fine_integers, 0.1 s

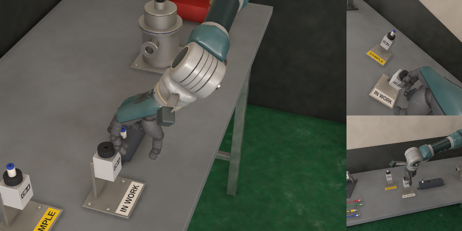R 580 34 136, 0 0 -100, 98 -19 0, 43, tips 15 16 124, 23 73 125, 6 76 125, -10 40 66, -21 39 59. Base. Camera 414 777 836, 10 -77 -63, -99 -14 1
57965,3411,13552,-24201,-20025,-101,4308,1473,1644,12397,2280,7297,12500,624,7608,12526,-991,4022,6568,-2123,3865,5909,0,0,0

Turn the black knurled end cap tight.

59541,7011,13409,-24161,-20044,-22,4432,1481,1634,12397,2380,7597,12500,632,7638,12532,-997,4041,6532,-2089,3865,5907,-9,18,10
